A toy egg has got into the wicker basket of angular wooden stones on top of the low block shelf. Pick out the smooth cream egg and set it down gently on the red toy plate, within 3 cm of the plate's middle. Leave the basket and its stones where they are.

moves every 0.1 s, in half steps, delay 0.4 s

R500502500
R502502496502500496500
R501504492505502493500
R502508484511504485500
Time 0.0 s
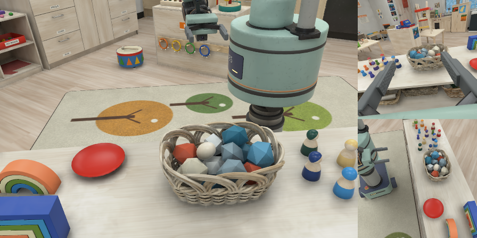C532 R514554435510507401401499489080e505457497

R504510476517508479500
R502514468523508471500
R505516463526510468500
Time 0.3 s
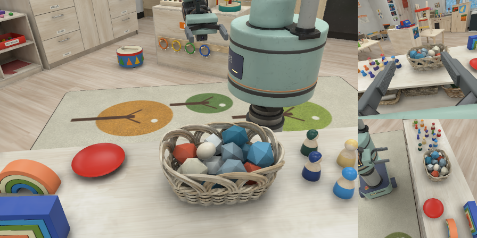C532 R514554435510507401401499490080e505457497

R505516463528512464500
R507514462530512465500
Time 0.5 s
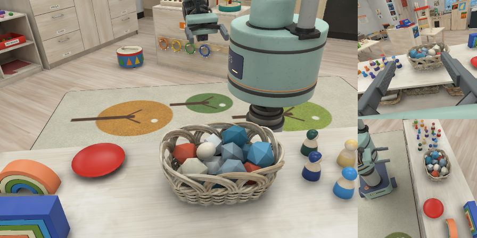C532 R514555434510509401401503490080e506456496

R507516462532512466500
R506516459531512467500
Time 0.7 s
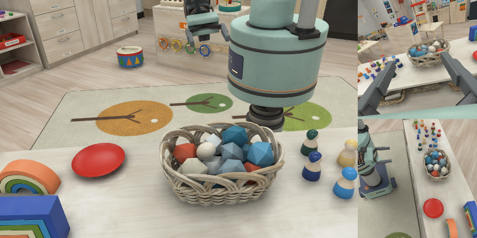C532 R515556431508514401401511493080e509454495

R506516459533514468500
R506516459532514470488
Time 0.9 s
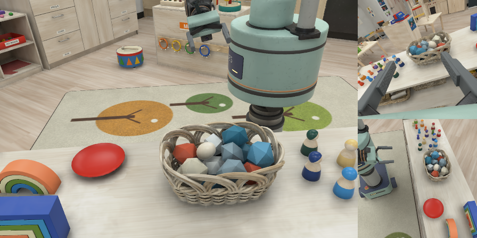C532 R515557428507521403402522497080e513451493

R509516458534514471500
R508518456535514473476
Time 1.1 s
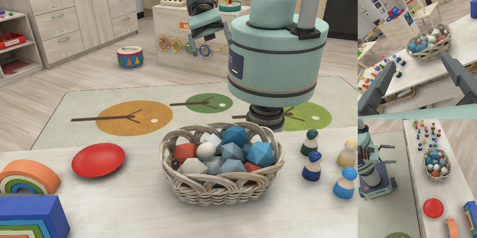C532 R515558425507529405405532503080e517448492

R508520456537514474500
R508518454538516477500
